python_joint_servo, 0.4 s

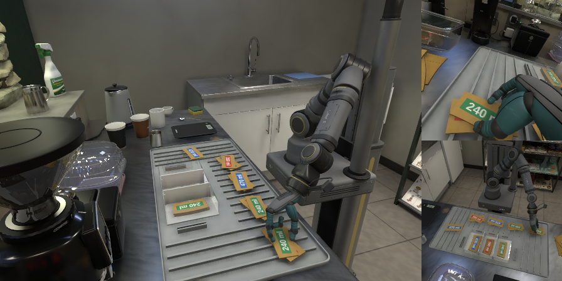R joints 73 -32 127 116 -29 12 114, 360 394 28, 9 46 -88, 98 -21 -1, 22, tips 13 15 105, 13 62 105, 5 37 58. Torso joints 496. Base. Camera 632 835 509, -20 -89 -40, -97 24 -3
arm.servo_j([1.270, -0.552, 2.212, 2.018, -0.498, 0.203, 1.996])
arm.gripper.move(0.022)
arm.move_thumb(0.013, 0.015, 0.105)
arm.move_index(0.013, 0.062, 0.105)
arm.move_middle(0.005, 0.037, 0.058)
torso.move(0.496)
base.move(0.000, 0.000, 0.000)

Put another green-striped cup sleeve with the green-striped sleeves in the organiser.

arm.servo_j([1.234, -0.545, 2.170, 2.039, -0.499, 0.173, 2.015])
arm.gripper.move(0.007)
arm.move_thumb(0.014, 0.024, 0.103)
arm.move_index(0.014, 0.054, 0.104)
arm.move_middle(0.005, 0.037, 0.055)
